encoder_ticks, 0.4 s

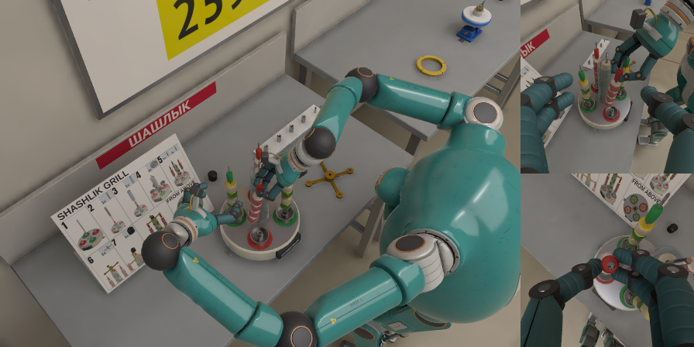R joints 110 13 -61 88 -115 90 -26, 448 200 328, 51 25 -82, 52 -85 5, 8, tips 0 -13 145, 12 14 146, -12 11 147. L joints 68 83 -25 69 -35 97 -153, 472 346 451, 9 -88 -47, -100 -10 0, 73, tips 0 45 146, 12 -44 147, -12 -44 147. Torso joints 473. Base. Camera 91 804 1334, 31 -51 -80, -86 -51 0
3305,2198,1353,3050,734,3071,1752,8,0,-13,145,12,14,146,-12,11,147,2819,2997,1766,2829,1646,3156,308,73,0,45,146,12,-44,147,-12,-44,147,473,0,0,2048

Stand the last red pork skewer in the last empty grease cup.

3315,2176,1366,2979,793,3091,1705,0,0,-3,141,12,7,143,-12,3,144,2818,2998,1766,2830,1646,3156,308,73,0,46,146,12,-45,147,-12,-45,147,473,0,0,2048
